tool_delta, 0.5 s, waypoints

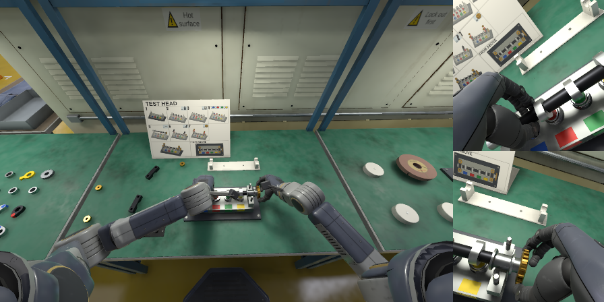R 134 615 312, -38 92 -1, 10 5 99, 39, tips 15 18 124, 24 79 126, 5 64 123, -11 43 56, -22 41 51. L -68 618 308, -1 100 0, 2 0 -100, 9, tips 15 -35 124, 23 -58 126, 6 -59 125, -10 -43 56, -22 -42 51. Base. Camera 710, 0 75 66, 100 0 0

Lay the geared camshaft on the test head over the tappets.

R495501510500500500485t503519496i498481497m500500500r500500500l500500500 L500500511500500500491t501480492i498513495m499508496r500500500l500500500 B500500500
